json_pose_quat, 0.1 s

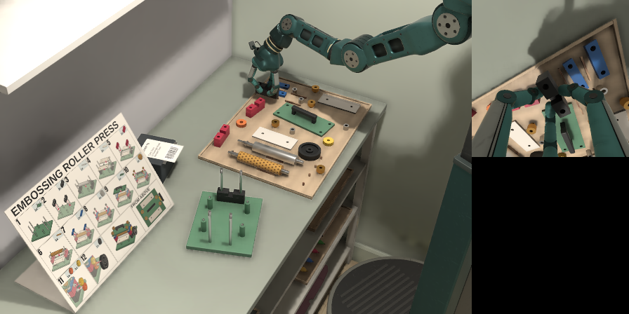R 647 103 58, 0 0 -100, -58 -81 0, 24, tips 0 -19 151, 20 12 152, -16 9 151. Base. Camera -704 1307 1303, 59 -48 -65, -62 -79 1
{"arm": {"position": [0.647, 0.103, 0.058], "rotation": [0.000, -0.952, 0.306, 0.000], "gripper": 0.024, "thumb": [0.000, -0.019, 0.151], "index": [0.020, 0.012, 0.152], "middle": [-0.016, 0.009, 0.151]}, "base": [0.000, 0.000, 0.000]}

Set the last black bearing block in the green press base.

{"arm": {"position": [0.646, 0.103, 0.064], "gripper": 0.010, "thumb": [0.000, -0.015, 0.149], "index": [0.009, 0.005, 0.147], "middle": [-0.010, 0.005, 0.148]}}
